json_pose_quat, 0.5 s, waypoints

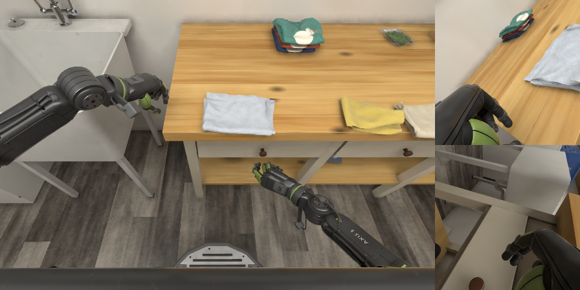R 440 -183 663, 90 -5 -44, 8 100 4, 54, tips 15 12 124, 23 81 126, 6 82 125, -10 40 66, -21 39 59. L 527 169 894, 21 -15 -97, -80 54 -26, 10, tips 15 -29 124, 15 -65 125, 7 -44 75, -10 -41 66, -21 -39 59. Base. Head 0 56. Camera 99 7 1327, 56 0 -83, 0 -100 1
{"right": {"position": [0.440, -0.183, 0.663], "rotation": [0.530, 0.045, 0.847, -0.004], "gripper": 0.054, "thumb": [0.015, 0.012, 0.124], "index": [0.023, 0.081, 0.126], "middle": [0.006, 0.082, 0.125], "ring": [-0.010, 0.040, 0.066], "little": [-0.021, 0.039, 0.059]}, "left": {"position": [0.527, 0.169, 0.894], "rotation": [0.060, -0.463, 0.877, -0.117], "gripper": 0.010, "thumb": [0.015, -0.029, 0.124], "index": [0.015, -0.065, 0.125], "middle": [0.007, -0.044, 0.075], "ring": [-0.010, -0.041, 0.066], "little": [-0.021, -0.039, 0.059]}, "base": [0.000, 0.000, 0.000], "head": [-0.001, 0.977]}

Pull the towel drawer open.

{"right": {"position": [0.506, -0.183, 0.619], "rotation": [0.560, 0.001, 0.828, -0.004], "ring": [-0.010, 0.041, 0.066]}, "left": {"gripper": 0.011, "thumb": [0.015, -0.028, 0.124]}, "head": [0.000, 0.977]}
